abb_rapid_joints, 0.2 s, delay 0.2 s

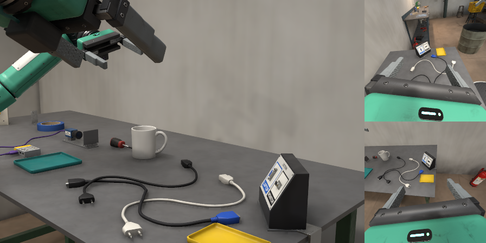R joints 42 21 -29 128 -122 82 -1, 525 -12 349, 41 76 -51, 90 -43 7, 110. L joints -22 43 68 108 110 -86 116, 372 608 327, 79 -52 -34, -61 -74 -28, 110. Torso joints 679. Camera 658 -467 358, -12 98 -18, 99 12 0
T_ROB_R: MoveAbsJ [42.0,21.3,-28.9,127.7,-121.5,82.1,-0.7], vmax, fine, tool0;
T_ROB_R: g_MoveTo 110.0;
T_ROB_L: MoveAbsJ [-22.3,42.7,68.1,108.0,110.0,-86.3,116.4], vmax, fine, tool0;
T_ROB_L: g_MoveTo 110.0;
Set_torso [678.7];

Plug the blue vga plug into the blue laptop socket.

T_ROB_L: MoveAbsJ [-21.2,43.2,64.8,108.0,107.9,-85.7,110.4], vmax, fine, tool0;
